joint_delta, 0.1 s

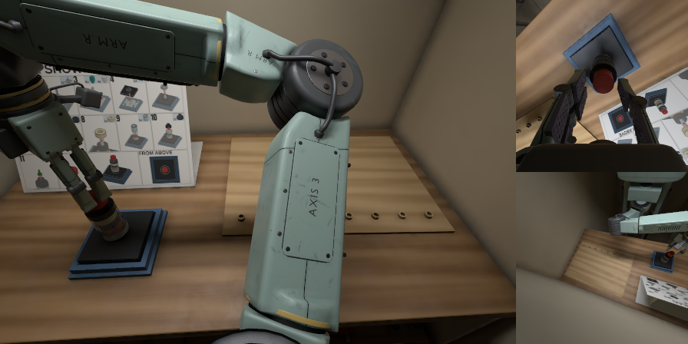R joints 22 116 -65 108 -57 103 132, 521 261 174, 0 0 -100, 58 81 0, 43. Torso joints 591. Base. Head -3 43. Camera 239 -4 465, 72 -4 -69, -5 -100 0

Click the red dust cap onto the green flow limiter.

R493517534513533512540500 T499
